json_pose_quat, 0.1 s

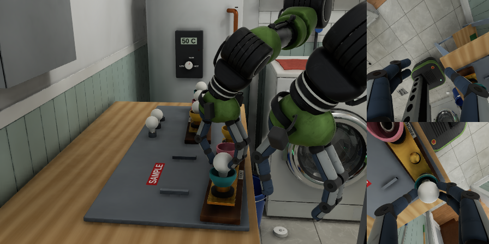R 384 246 134, -10 5 -99, -87 47 11, 36, tips 0 -27 145, 12 25 146, -12 26 146. L 277 485 190, 0 0 -100, 81 -59 0, 67, tips 0 43 145, 12 -42 147, -12 -41 147. Base. Camera 373 971 470, 12 -94 -33, -99 -13 -1
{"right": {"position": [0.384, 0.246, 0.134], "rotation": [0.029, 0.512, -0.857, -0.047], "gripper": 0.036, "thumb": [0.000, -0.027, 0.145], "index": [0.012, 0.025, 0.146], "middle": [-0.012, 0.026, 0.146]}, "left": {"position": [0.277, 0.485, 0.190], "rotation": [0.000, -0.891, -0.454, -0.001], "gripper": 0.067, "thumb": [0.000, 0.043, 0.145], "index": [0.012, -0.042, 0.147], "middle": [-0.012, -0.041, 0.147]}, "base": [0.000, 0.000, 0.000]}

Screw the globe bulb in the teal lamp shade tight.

{"right": {"position": [0.384, 0.247, 0.133], "rotation": [0.014, 0.262, -0.964, -0.050], "gripper": 0.021, "thumb": [0.000, -0.020, 0.143], "index": [0.012, 0.020, 0.145], "middle": [-0.012, 0.020, 0.145]}, "left": {"gripper": 0.068, "middle": [-0.012, -0.042, 0.147]}}
